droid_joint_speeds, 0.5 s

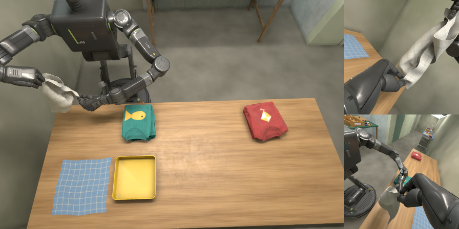R joints 108 20 -61 56 123 -109 -30, 468 -87 427, -28 -1 -96, -3 100 0, 0, tips 13 40 125, 16 52 126, 6 45 63, -10 43 56, -22 42 51. L joints 62 39 -65 98 129 -41 16, 429 -28 207, -58 -77 -27, -80 60 0, 0, tips 16 -44 124, 16 -55 127, 6 -45 63, -10 -43 56, -22 -42 51. Torso joints 270. Base. Camera 969 443 1074, -42 2 -91, 7 100 -1

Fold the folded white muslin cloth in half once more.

[-0.08, 0.22, 0.01, 0.24, -0.01, 0.17, 0.39, 1.00, 0.000, 0.000, 0.000, 0.000, 0.000, 0.000, 0.000, 0.000, 0.000, 0.000, 0.000, 0.000, 0.000, 0.000, 0.000, 0.17, 0.21, -0.07, 0.19, -0.19, 0.14, 0.28, 1.00, 0.000, 0.000, 0.000, 0.000, 0.000, 0.000, 0.000, 0.000, 0.000, 0.000, 0.000, 0.000, 0.000, 0.000, 0.000, 0.000, 0.000, 0.000, 0.000]
